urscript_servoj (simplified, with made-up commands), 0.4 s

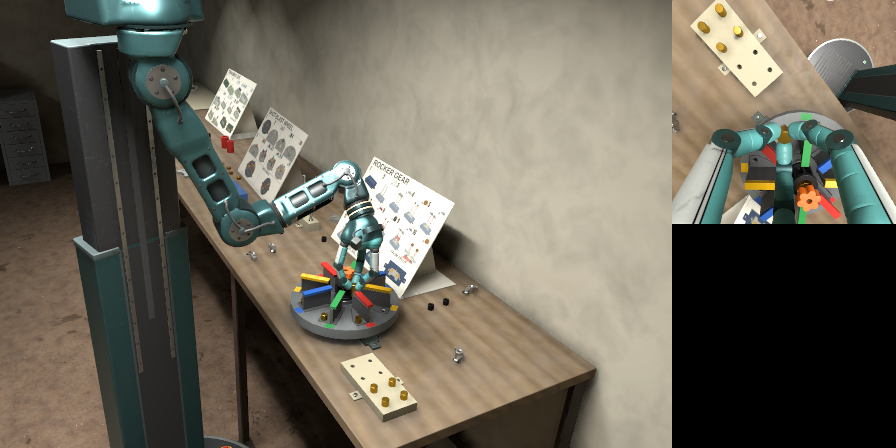R joints -68 17 97 -43 -99 -133, 311 316 184, 5 -20 -98, -100 -7 -4, 11, tips 0 -13 152, 12 7 152, -12 7 152. Torso joints 816. Base. Camera 1102 -542 878, -64 64 -42, 70 72 3
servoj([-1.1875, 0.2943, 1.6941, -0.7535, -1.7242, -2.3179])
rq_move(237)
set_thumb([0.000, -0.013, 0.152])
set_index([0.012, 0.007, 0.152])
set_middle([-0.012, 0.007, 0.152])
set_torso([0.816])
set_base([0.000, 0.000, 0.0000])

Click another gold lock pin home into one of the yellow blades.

servoj([-1.1767, 0.2984, 1.6846, -0.7459, -1.7152, -2.3214])
rq_move(255)
set_thumb([0.000, -0.001, 0.146])
set_index([-0.003, -0.002, 0.143])
set_middle([0.003, -0.002, 0.143])
set_base([-0.074, -0.001, 0.0154])
